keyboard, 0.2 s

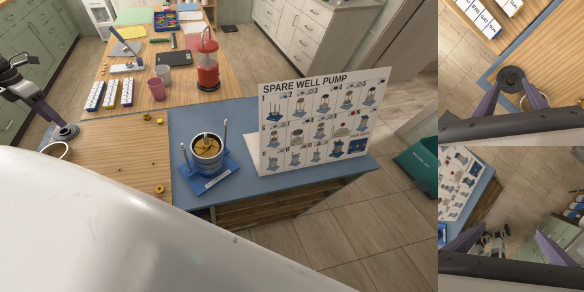R 481 156 40, 0 100 0, 62 0 -78, 128. L -611 459 446, 0 100 0, 91 0 -40, 58. Base. Head 23 54. Camera 1358, 0 81 58, 100 0 0

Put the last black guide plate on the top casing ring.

L> a2 f11 s5
